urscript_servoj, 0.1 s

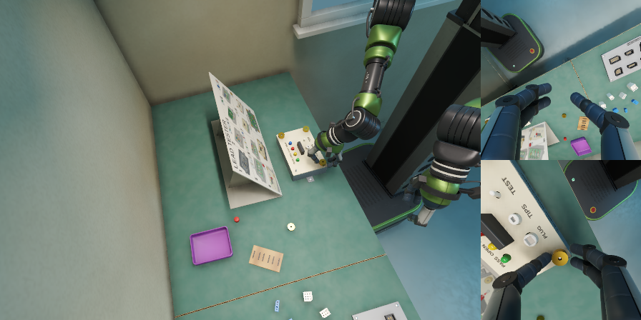R joints -47 9 64 -42 -71 -86, 415 37 65, -2 0 -100, -83 56 1, 28, tips 0 -23 145, 12 22 146, -12 21 146. L joints 12 -17 124 -24 -75 -143, 388 330 268, 0 0 -100, 65 76 0, 29, tips 0 23 145, 12 -22 147, -12 -23 147. Torso joints 833. Base. Camera 810 422 926, -13 -51 -85, -92 38 -9
servoj([-0.8183, 0.1506, 1.1088, -0.7268, -1.2407, -1.4940]) # right
rq_move(199) # right
set_thumb([0.000, -0.023, 0.145]) # right
set_index([0.012, 0.022, 0.146]) # right
set_middle([-0.012, 0.021, 0.146]) # right
servoj([0.2055, -0.2929, 2.1695, -0.4197, -1.3076, -2.4947]) # left
rq_move(197) # left
set_thumb([0.000, 0.023, 0.145]) # left
set_index([0.012, -0.022, 0.147]) # left
set_middle([-0.012, -0.023, 0.147]) # left
set_torso([0.833])
set_base([0.000, 0.000, 0.0000])

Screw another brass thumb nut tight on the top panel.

servoj([-0.7785, 0.0418, 1.2419, -0.6573, -0.8818, -1.9895]) # right
rq_move(227) # right
set_thumb([0.000, -0.014, 0.145]) # right
set_index([0.012, 0.017, 0.146]) # right
set_middle([-0.012, 0.013, 0.146]) # right
servoj([0.2054, -0.2923, 2.1685, -0.4202, -1.3074, -2.4947]) # left
set_middle([-0.012, -0.022, 0.147]) # left
